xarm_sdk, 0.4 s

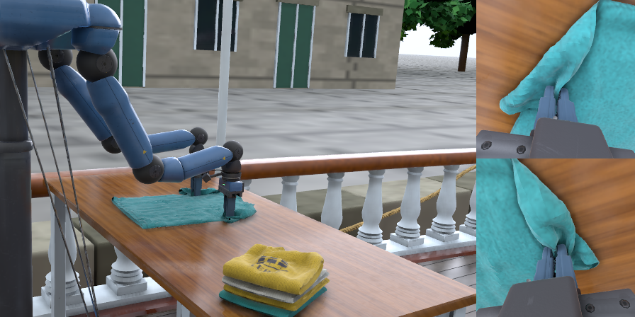R 568 -186 19, 0 0 -100, -11 -99 0, 7. L 597 113 19, 0 0 -100, 19 -98 0, 7. Base. Camera -477 -1854 612, 53 83 -20, 85 -53 6
right.set_servo_cartesian([568.2, -186.2, 19.3, -179.8, -0.1, -6.5])
right.set_gripper_position(65)
left.set_servo_cartesian([596.6, 112.9, 19.2, -179.9, -0.1, 10.9])
left.set_gripper_position(65)
base.move(0.0, 0.0, 0.0)

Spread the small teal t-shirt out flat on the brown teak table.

right.set_servo_cartesian([568.0, -191.6, 18.9, -179.8, -0.2, -6.5])
right.set_gripper_position(0)
left.set_servo_cartesian([595.8, 118.7, 18.9, -179.9, 0.0, 10.9])
left.set_gripper_position(60)
